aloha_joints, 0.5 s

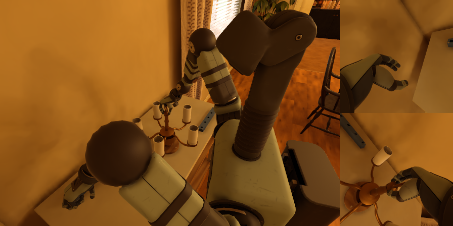R joints 154 11 -49 129 -32 6 -28, 396 -423 1050, -1 0 -100, 98 -21 -2, 20, tips 13 23 104, 20 55 105, 5 56 105, -9 35 48. L joints 143 0 40 107 63 -15 44, 503 139 1091, 0 1 -100, -71 -70 -1, 38, tips 13 -14 104, 20 -64 105, 5 -65 105, -8 -34 55. Torso joints 792. Base. Camera 150 337 1642, 23 -77 -60, -96 -27 -2
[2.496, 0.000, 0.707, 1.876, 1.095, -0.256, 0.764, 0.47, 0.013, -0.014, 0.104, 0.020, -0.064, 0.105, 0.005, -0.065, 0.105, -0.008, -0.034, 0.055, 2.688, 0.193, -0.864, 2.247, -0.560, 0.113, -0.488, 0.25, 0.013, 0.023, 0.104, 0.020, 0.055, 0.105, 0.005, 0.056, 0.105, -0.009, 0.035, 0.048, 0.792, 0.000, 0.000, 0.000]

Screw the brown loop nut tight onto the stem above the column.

[2.501, 0.001, 0.710, 1.881, 1.097, -0.258, 0.767, 0.47, 0.012, -0.014, 0.104, 0.020, -0.064, 0.105, 0.005, -0.064, 0.105, -0.008, -0.034, 0.055, 2.574, -0.160, -0.563, 2.263, 0.057, -0.006, 0.854, 0.06, 0.014, 0.035, 0.101, 0.019, 0.049, 0.103, 0.005, 0.049, 0.102, -0.009, 0.035, 0.047, 0.791, 0.000, 0.000, 0.000]
